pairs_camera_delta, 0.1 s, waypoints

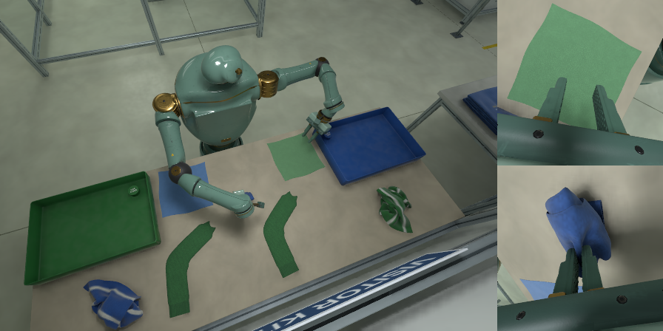R -46 170 1058, -11 7 99, 18 98 -5, 7. L 299 -143 1143, -39 63 67, -57 -74 36, 36. Base. Camera 1094, 4 -46 -89

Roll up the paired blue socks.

R: position x=+3 y=+16 z=+3 rotation rx=+0.7 ry=-0.2 rz=+0.1 grip=-2 | L: position x=+1 y=+0 z=+0 | base forward=+0 left=+0 turn_left=+0.0
